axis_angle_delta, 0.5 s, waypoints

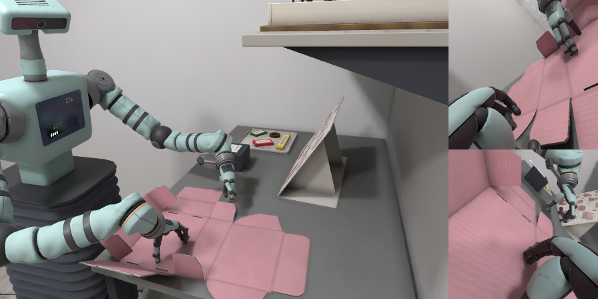R 504 -174 14, 2 3 -100, 34 94 3, 81, tips 13 -7 103, 17 89 104, 4 85 106. L 604 55 39, 15 -26 -95, -49 82 -30, 27, tips 16 -12 90, 13 -67 91, 5 -36 63. Base. Camera 843 -782 578, -26 88 -39, 96 27 -3

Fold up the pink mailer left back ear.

right position: -0.1 -0.1 -1.3; rotation: -0.77 0.63 0.10 2.1; thumb: 0.2 0.0 0.1; index: 0.0 0.0 0.0; middle: 0.1 0.8 0.1
left position: 0.2 1.1 -2.3; rotation: -0.93 -0.29 0.22 0.7; gripper: 2.7; thumb: -0.2 0.1 0.0; index: 0.0 0.1 0.0; middle: 0.0 0.0 0.0
base: 0.0 0.0 0.0
